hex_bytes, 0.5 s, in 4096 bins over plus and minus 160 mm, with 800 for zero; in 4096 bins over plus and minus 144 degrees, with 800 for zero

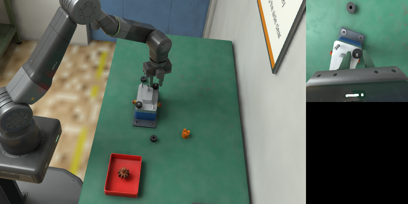R 78 1072 1049, 0 100 0, 94 0 33, 33. Base. Camera 1175, 5 75 66, 100 -6 0

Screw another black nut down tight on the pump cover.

7FF8038017FE800801FF0800800800
